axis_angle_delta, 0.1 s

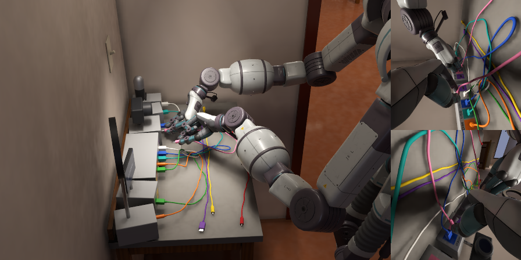R 779 -183 46, 83 18 -52, -31 93 -18, 0, tips 19 44 153, 25 71 156, 9 56 79. L 695 -64 86, 78 32 -53, -44 89 -11, 0, tips 19 -44 153, 24 -70 155, 9 -55 83. Base. Camera 327 1274 1084, 19 -80 -57, -98 -21 -4

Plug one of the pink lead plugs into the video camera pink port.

right position: 0.0 0.0 -0.1; gripper: 0.0; thumb: 0.0 -0.1 0.0; index: -0.1 0.1 0.0; middle: 0.0 0.0 0.0
left position: 0.0 0.0 0.0; rotation: 0.16 -0.50 0.85 0.1; thumb: 0.1 -0.7 -0.2; index: 0.1 0.6 -0.2; middle: 0.0 0.0 0.0
base: 0.0 0.0 0.0
